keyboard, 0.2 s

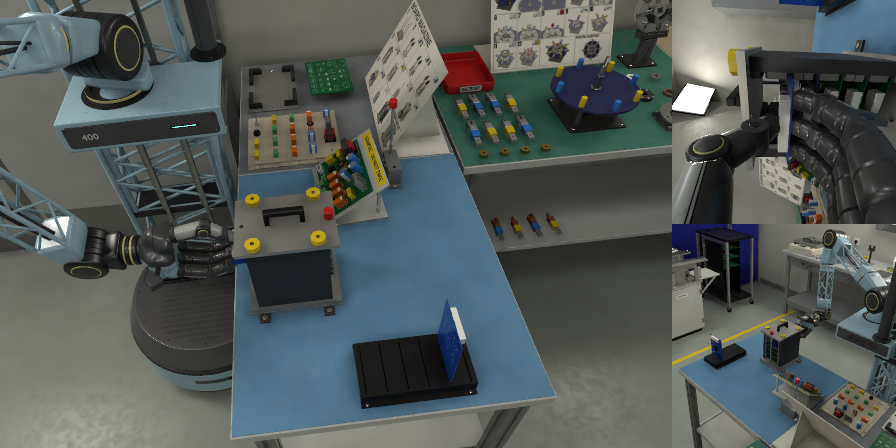R -243 761 632, 99 6 11, -6 100 0, 7, tips 0 -15 175, 30 15 178, 0 15 178, -30 15 177. Base. Camera 928, -3 75 66, 100 4 0

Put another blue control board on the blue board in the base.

> x7 thumb 0 -5 3 index 0 3 1 middle 0 3 1 ring 0 4 2
